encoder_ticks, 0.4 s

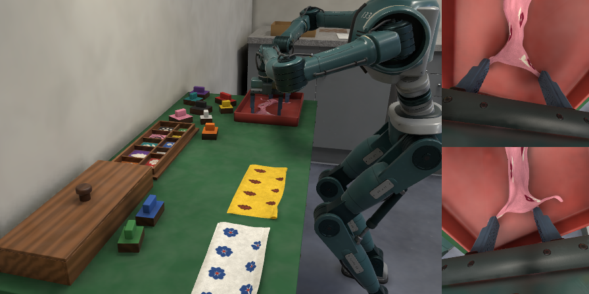R joints 87 35 -102 112 -97 77 3, 392 -107 19, 0 2 -100, 96 -27 0, 58. L joints 73 29 -84 105 75 -91 -8, 415 79 19, 1 0 -100, -99 -12 -1, 82. Torso joints 312. Base. Camera 218 1477 490, 23 -89 -40, -97 -25 0
3041,2451,882,3322,945,2923,2084,58,2875,2381,1088,3238,2898,1016,1952,82,312,0,0,2048

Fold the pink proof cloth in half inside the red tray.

3019,2444,867,3294,935,2905,2053,70,2864,2377,1080,3225,2897,1026,1944,82,309,0,0,2048
